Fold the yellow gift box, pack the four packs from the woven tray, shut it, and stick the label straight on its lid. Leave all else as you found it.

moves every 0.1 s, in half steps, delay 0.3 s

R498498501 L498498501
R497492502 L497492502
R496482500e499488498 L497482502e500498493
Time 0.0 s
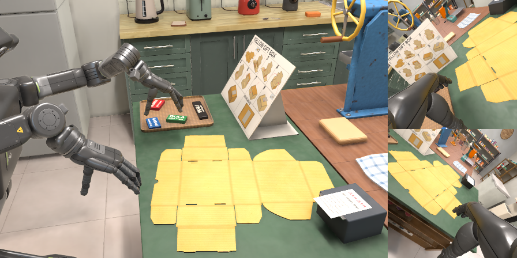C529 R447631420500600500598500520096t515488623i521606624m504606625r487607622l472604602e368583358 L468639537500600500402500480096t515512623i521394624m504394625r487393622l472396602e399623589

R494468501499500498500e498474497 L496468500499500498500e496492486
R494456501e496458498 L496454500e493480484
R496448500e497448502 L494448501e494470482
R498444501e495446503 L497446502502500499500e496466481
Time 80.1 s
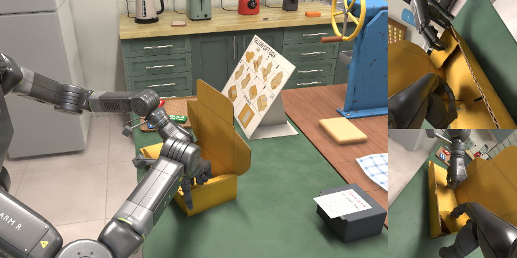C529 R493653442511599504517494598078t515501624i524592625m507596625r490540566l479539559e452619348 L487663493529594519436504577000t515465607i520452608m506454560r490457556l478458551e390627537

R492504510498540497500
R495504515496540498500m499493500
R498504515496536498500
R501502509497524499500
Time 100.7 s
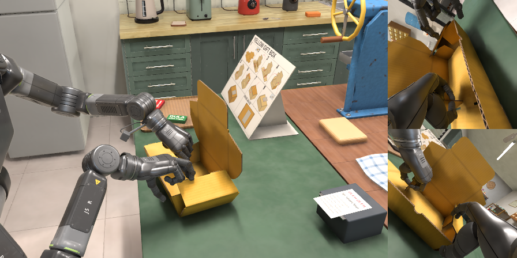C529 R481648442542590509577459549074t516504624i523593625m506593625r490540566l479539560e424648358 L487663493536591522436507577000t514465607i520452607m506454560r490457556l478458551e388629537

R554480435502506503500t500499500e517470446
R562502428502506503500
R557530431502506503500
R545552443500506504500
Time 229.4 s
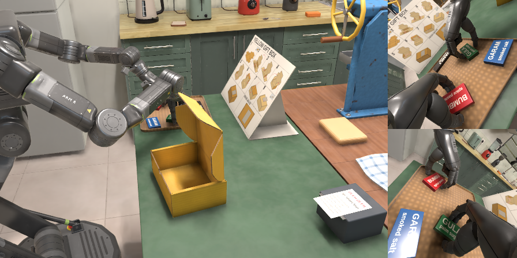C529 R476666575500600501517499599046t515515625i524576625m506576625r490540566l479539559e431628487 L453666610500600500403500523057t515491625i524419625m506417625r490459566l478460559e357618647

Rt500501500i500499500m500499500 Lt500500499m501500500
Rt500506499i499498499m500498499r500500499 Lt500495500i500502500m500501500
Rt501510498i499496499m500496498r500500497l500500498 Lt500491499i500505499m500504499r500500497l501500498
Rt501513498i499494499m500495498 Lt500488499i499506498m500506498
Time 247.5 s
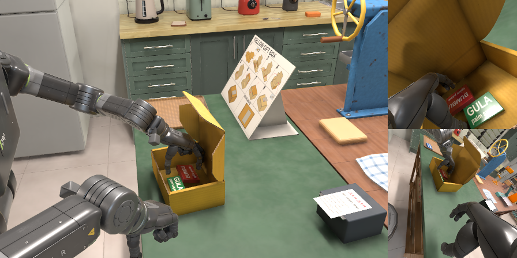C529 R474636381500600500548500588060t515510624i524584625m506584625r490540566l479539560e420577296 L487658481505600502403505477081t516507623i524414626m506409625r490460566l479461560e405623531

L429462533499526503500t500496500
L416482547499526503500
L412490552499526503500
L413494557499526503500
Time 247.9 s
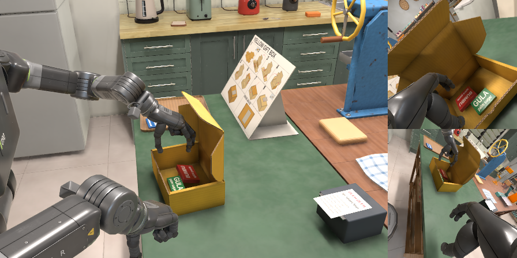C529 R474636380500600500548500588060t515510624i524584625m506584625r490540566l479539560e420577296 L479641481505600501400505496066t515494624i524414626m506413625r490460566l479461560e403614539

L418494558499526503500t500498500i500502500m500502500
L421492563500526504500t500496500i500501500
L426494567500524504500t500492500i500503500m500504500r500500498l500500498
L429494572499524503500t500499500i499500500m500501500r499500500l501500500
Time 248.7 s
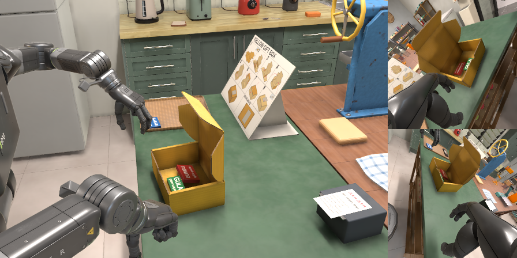C529 R474636381500600500548500588060t515510624i524584625m506584625r490540566l479539560e420577296 L445637506502600500406501533056t515487624i524416626m506416625r490460565l479461559e359593561

hold
L501500502501502502500
hold
hold
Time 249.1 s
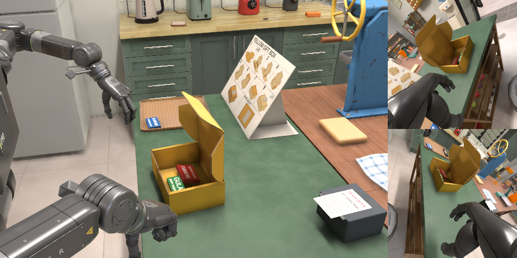C529 R474636381500600500548500588060t515510624i524584625m506584625r490540566l479539560e420577296 L433636519501600500412501547060t515490624i524416626m506416625r490460566l478461559e341576560

L500500500
L500500500
R501500502
R502500503
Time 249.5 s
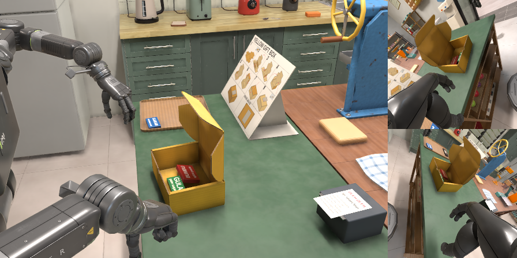C529 R474636381500600500548500588060t515510624i524584625m506584625r490540566l479539560e420577296 L433636520500600500412500548060t515490624i524416626m506416625r490460566l478461560e341576560

hold
R501500502
hold
hold
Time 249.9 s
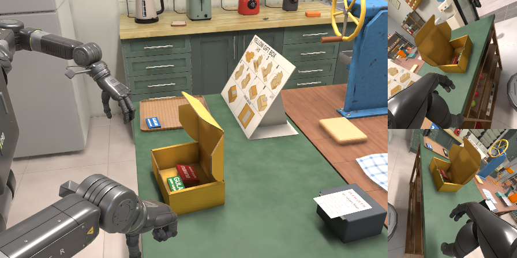C529 R474636381500600500548500588060t515510624i524584625m506584625r490540566l479539560e420578296 L433636520500600500412500548060t515490624i524416626m506416625r490460566l478461560e341576560

R531500517 L535500505
R562500530 L571500509
R579500539 L589502510498500501500
R579500539 L591500511e578560502
R576498538 L585500510e580546497
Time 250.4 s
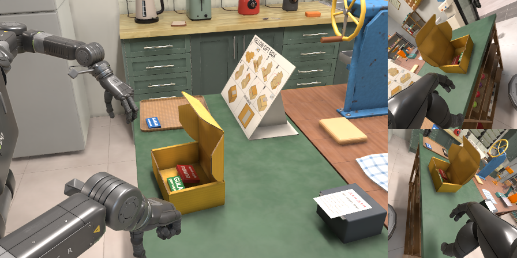C529 R477636383500600500548500588060t515510624i524584625m506584625r490540566l479539560e422581297 L437636520500600500412500548060t515490624i524416626m506416625r490460566l478461560e343578560

R567498535 L575498509
R541498522 L547500505
hold
L498496501
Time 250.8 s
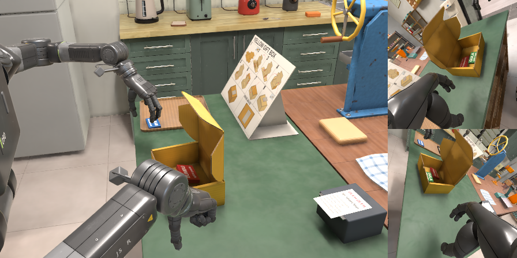C529 R494636391499600500548500588060t515510624i524584625m506584625r490540566l479539560e436596307 L456636522499600499412500548060t515490624i524416626m506416625r490460566l478461560e360592561

hold
hold
R500500500
L501500502
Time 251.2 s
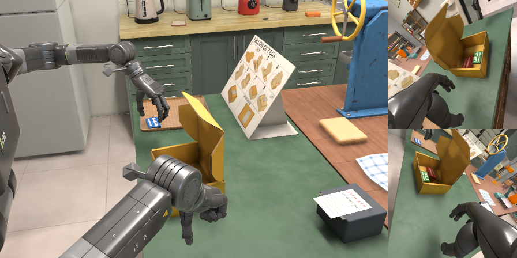C529 R498636393500600500548500588060t515510624i524584625m506584625r490540566l479539560e441599311 L460636523500600500412500548060t515490624i524416626m506416625r490460566l478461560e366595560

L500500504
hold
hold
L499498498
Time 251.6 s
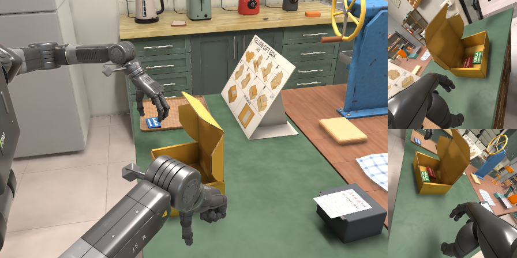C529 R498637393500600500548500588060t515510624i524584625m506584625r490540566l479539560e440599311 L460637523500600500412500548060t515490624i524416626m506416625r490460566l478461560e366595560

hold
B500502500
B499507498
B499515496
B499523494
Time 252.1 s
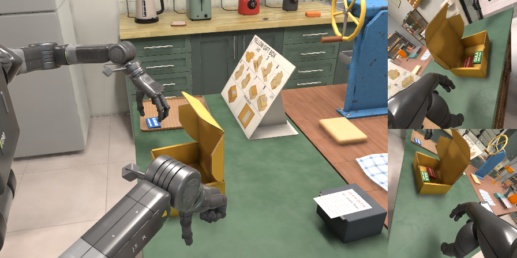C529 R498636393500600500548500588060t515510624i524584625m506584625r490540566l479539560e440599311 L460637523500600500412500548060t515490624i524416626m506416625r490460566l478461560e366595560

B498530492
B497537491
B497544489
B497549487
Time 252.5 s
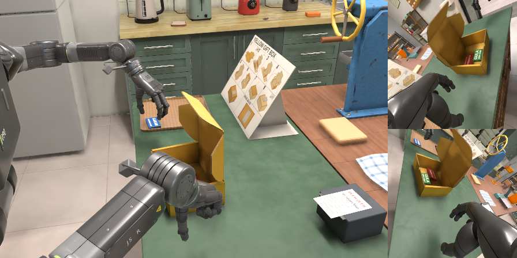C529 R495637398500600501549500587060t515510624i524584625m506584625r490540566l479539560e437599316 L459636528500600500413500549060t515490624i524416626m506416625r490460566l478461560e366595565

B497554486
B497557485
B496561484
B496565483
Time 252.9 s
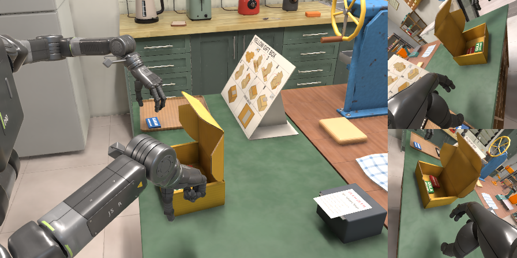C529 R487637412500600500552500585060t515510624i524584625m506584625r490540566l479539560e427599331 L456636544500600500415500552060t515490624i524416626m506416625r490460566l478461560e364595583

B496566483
B496566483
B496566483
B496565483
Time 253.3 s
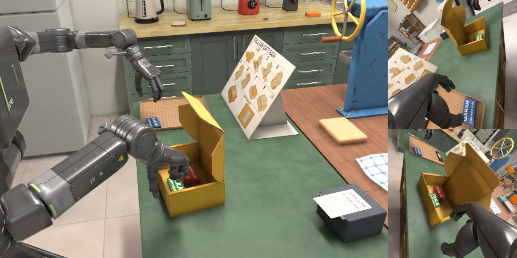C529 R477637432500600500556500583060t515510624i524584625m506584625r490540566l479539560e414599353 L452636565500600500417500556060t515490624i524416626m506416625r490460566l478461560e363595608

B496562484
B496559485
B497556486
B497551487
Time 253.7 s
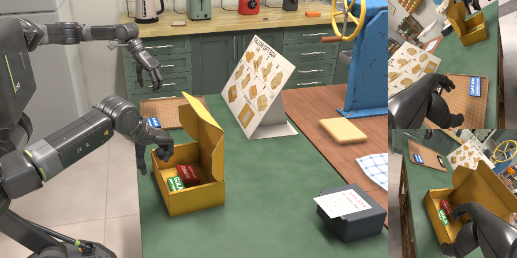C529 R468636455500600500560500580060t515510624i524584625m506584625r490540566l479539560e400599379 L450637589500600500420500560060t515490624i524416626m506416625r490460566l478461560e363595636

B497546488
B497540490
B498534491
B498526493
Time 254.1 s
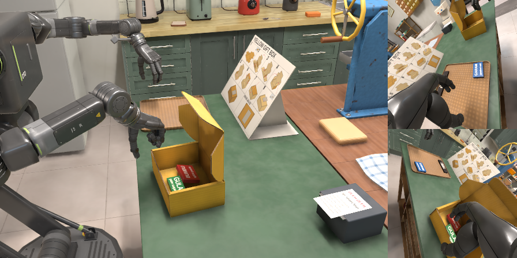C529 R461636473500600500564500577060t515510624i524584625m506584625r490540566l479539560e390599401 L449637608500600499423500564060t515490624i524416626m506416625r490460566l478461560e364595659

B499519495
B499511497
hold
hold
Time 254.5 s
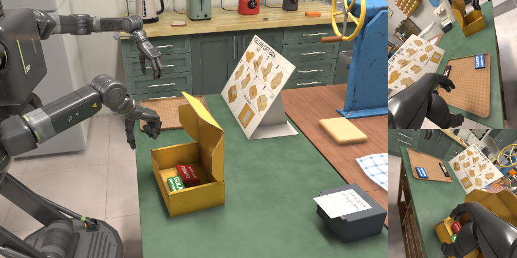C529 R458636484500600500565500576060t515510624i524584625m506584625r490540566l479539560e384599414 L448637619500600499425500566060t515490624i524416626m506416625r490460566l478461560e365595674

R497504541500508500500 L528502484500486500500t500498500m500501500 B500500500
R496510591500518500500t500499500i500501500m500501500 L555508472500470500500t500495500i500506500m500505500
R497512616500522500500 L569514468500464500500t500495500i500509500
R496510614500522500500 L570514470500464500500t500495500i500505500m500505500
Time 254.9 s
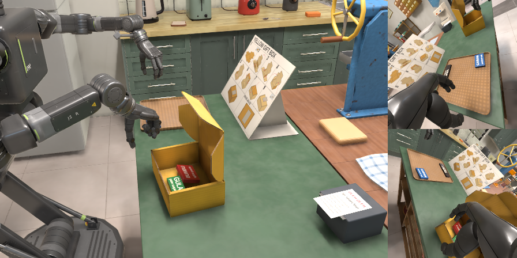C529 R457637485500600500566500575060t515510624i524584625m506584625r490540566l479539560e383599417 L449637619500600500424500565060t515490624i524416626m506416625r490460566l478461560e365595676

R495510612500522500500 L568510466502462499500t500496500i500504500m500505500
R493510609499522498500 L567508465502462499500t500496500m500505500
R492510607501522497500 L566510463502464499500t499500500m500500501
R493512609502522499500 L566510463502464499500t500495500i500504500m500502500r500500499l501500499
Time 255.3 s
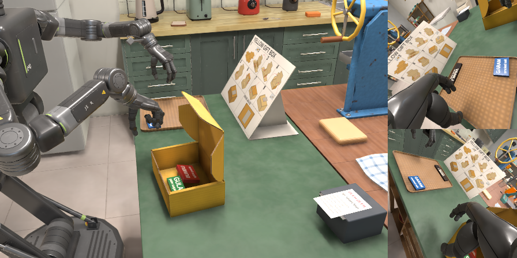C529 R457639509499600500577500564061t515509624i524585625m506585625r490540566l479539560e394608427 L464640613499600499410500544048t515485624i524423626m506421625r490460566l478461560e377601670

R494512608500520500500 L566510466501464497500t500499500i500501500m500501500r500499500l501500500
R494510611500520500500 L566510466501464497500t500497500i500501500m500503500
R493510609500522500500 L566510466502464499500t500501500i500498500m500501500r500500501
R490512608500522500500 L565510464502462499500
